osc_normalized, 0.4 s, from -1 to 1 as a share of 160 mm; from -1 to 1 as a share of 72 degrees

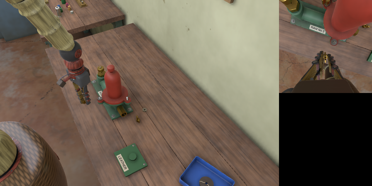R 450 90 110, 1 0 -100, 1 -100 0, 14. Camera 100 -603 902, 49 48 -72, 67 -74 -3

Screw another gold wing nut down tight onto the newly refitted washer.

[0.272, -0.160, 0.189, -0.002, 0.004, 0.394, 0.89]
